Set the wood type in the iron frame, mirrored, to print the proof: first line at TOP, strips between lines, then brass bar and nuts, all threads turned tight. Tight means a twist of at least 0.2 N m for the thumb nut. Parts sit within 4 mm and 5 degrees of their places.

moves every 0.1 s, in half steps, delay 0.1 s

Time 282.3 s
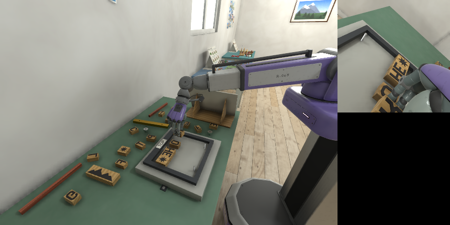C529 R511613410500600499454499411026t515526622i523569622m505565624r492529564l483531556e545558432

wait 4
R503506501498488501500
R503512498497478499500
R503522498497482499500
R502528499
R501528502t497516495
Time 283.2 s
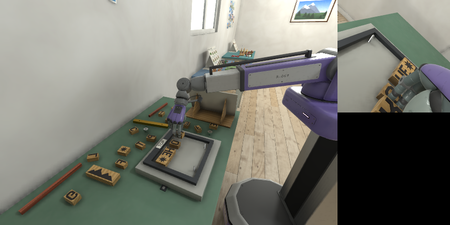C529 R511617409500600498464498407026t515526622i523569622m505565624r492529564l483531556e542562433

R501526502
R503518501
R503508501
hold
R501500502
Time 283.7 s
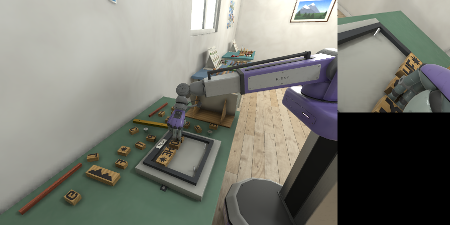C529 R511621409500600498464498407026t515526622i523569622m505565624r492529564l483531556e542566433

hold
hold
R501498502t498512497m501486495
Rt499504499m500495498
R502498503t500499500i500501500m499500500r500500501l499500500
